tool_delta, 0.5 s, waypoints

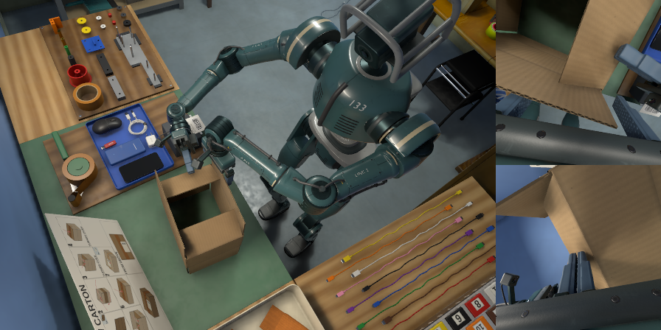R -70 1057 564, 30 9 -95, 19 97 15, 1. L 15 1024 555, 1 100 0, -57 0 82, 110. Base. Camera 1268, 9 87 49, 99 -11 0

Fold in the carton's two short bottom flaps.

R499503486499500503513 L516501539499501501500 B500500500
